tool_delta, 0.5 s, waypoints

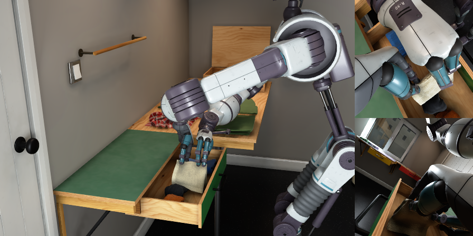R 98 702 1534, -17 80 -58, -21 -60 -77, 1, tips 21 46 153, 29 67 155, 6 67 155. L 13 706 1562, -17 80 -58, -22 -60 -77, 1, tips 22 -41 154, 31 -63 155, 5 -62 154. Base. Camera 1491, -1 31 95, 100 2 0

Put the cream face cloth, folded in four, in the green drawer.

R500442492507501500499t503522492i499483493m500493497 L499443491507500500499t502475492i498515493m501506497 B500500500
